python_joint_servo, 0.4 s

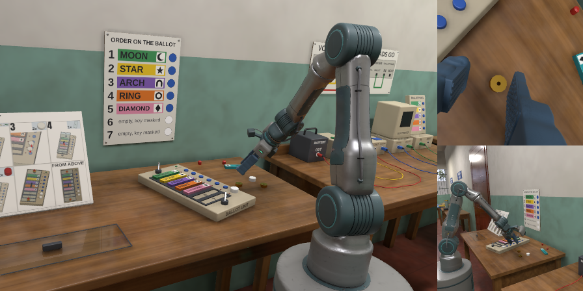R joints 9 11 129 69 23 61, 551 6 98, 55 28 -79, 68 -70 22, 42. Torso joints 37. Base. Camera -601 685 551, 86 -42 -28, -41 -91 10
arm.servo_j([0.162, 0.190, 2.245, 1.211, 0.397, 1.066])
arm.gripper.move(0.042)
torso.move(0.037)
base.move(0.000, 0.000, 0.000)

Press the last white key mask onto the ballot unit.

arm.servo_j([0.279, 0.383, 2.053, 1.271, 0.398, 1.140])
